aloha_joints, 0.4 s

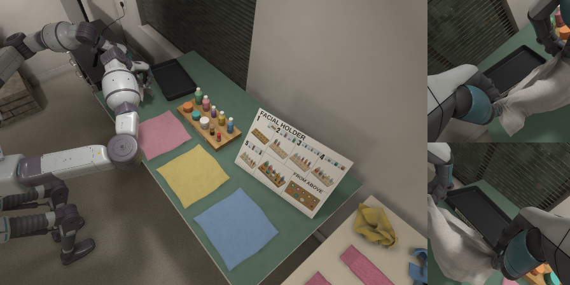R joints 122 27 -72 99 57 -88 58, 820 30 168, 0 -1 -100, 99 16 0, 0, tips 24 49 151, 30 68 154, 6 66 154. L joints 122 55 -72 107 67 -77 42, 802 227 168, 0 1 -100, -98 17 0, 0, tips 23 -69 148, 30 -88 154, 5 -87 153. Torso joints 281. Base. Camera 469 -1044 1054, 36 48 -80, 79 -61 -1
[2.129, 0.956, -1.255, 1.873, 1.175, -1.345, 0.731, 0.00, 0.023, -0.069, 0.148, 0.030, -0.088, 0.154, 0.005, -0.087, 0.153, 2.129, 0.472, -1.259, 1.729, 0.989, -1.531, 1.012, 0.00, 0.024, 0.049, 0.151, 0.030, 0.068, 0.154, 0.006, 0.066, 0.154, 0.281, 0.000, 0.000, 0.000]

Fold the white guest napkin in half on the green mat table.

[2.118, 0.960, -1.255, 1.877, 1.144, -1.317, 0.735, 0.00, 0.025, -0.084, 0.141, 0.030, -0.070, 0.149, 0.006, -0.083, 0.152, 2.123, 0.474, -1.262, 1.732, 0.962, -1.513, 1.014, 0.00, 0.024, 0.072, 0.142, 0.029, 0.050, 0.146, 0.006, 0.059, 0.150, 0.281, 0.000, 0.000, 0.000]
